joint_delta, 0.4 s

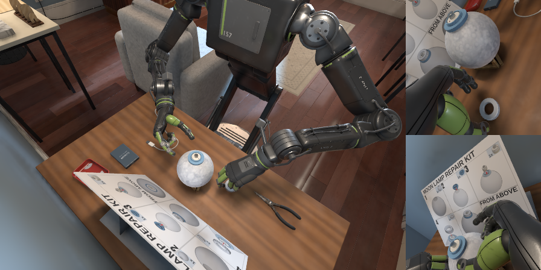R joints 22 27 -46 110 25 -27 91, 472 50 162, 9 96 -27, 100 -9 1, 44, tips 15 6 124, 15 87 125, 6 43 74, -10 41 66, -21 40 59. L joints 22 59 -38 117 57 -56 3, 423 227 58, 0 1 -100, -77 63 0, 60, tips 15 -9 124, 24 -84 125, 6 -84 125, -10 -40 66, -21 -39 60. Torso joints 406. Base. Camera 737 298 699, -50 -33 -80, -60 80 5

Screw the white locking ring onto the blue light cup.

R478432496458439526475501t500500500i500500500m500500499r500500499l500500500 L472478483462470541482501t500500500i500500500m500500500r500500500l500500500 B500500500
